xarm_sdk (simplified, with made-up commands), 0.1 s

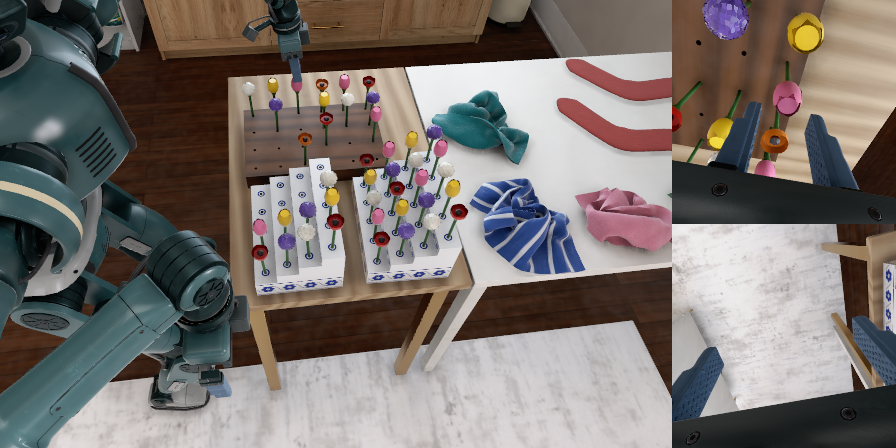R 314 -363 318, 0 0 -100, 0 100 0, 110. L 458 358 182, 14 0 -99, -1 100 0, 39. Base. Camera 418 -599 945, 9 55 -83, 99 -11 3
right.set_servo_cartesian([314.5, -363.3, 318.5, 180.0, 0.0, -180.0])
right.set_gripper_position(850)
left.set_servo_cartesian([457.7, 358.2, 182.4, -179.8, 8.0, -179.3])
left.set_gripper_position(298)
base.move(0.0, 0.0, 0.0)

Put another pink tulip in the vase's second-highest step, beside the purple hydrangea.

left.set_servo_cartesian([458.4, 357.7, 170.4, -179.5, 8.4, -178.7])
base.move(0.0, 0.2, 0.0)
